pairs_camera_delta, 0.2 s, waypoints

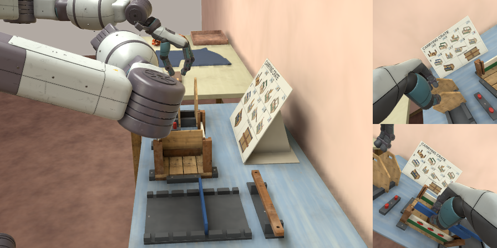R -88 -47 1322, 7 92 38, 100 -9 2, 1, tips 22 46 153, 30 68 154, 6 68 154. L -32 -197 1567, 9 92 39, -100 10 0, 22, tips 22 -37 153, 29 -79 155, 5 -79 154. Base. Camera 623, -3 -92 -38

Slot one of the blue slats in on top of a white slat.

R: position x=+0 y=+8 z=+3 rotation rx=-0.9 ry=-0.6 rz=-0.1 grip=-1 thumb thumb_x=+2 thumb_y=+15 thumb_z=-5 index index_x=+0 index_y=-9 index_z=-4 middle middle_x=+1 middle_y=-5 middle_z=-2 | L: position x=+0 y=+0 z=+0 rotation rx=+0.2 ry=+0.4 rz=+0.3 thumb thumb_x=+0 thumb_y=+0 thumb_z=+0 index index_x=+0 index_y=+0 index_z=+0 middle middle_x=+0 middle_y=+1 middle_z=+0 | base forward=+0 left=+0 turn_left=+0.0
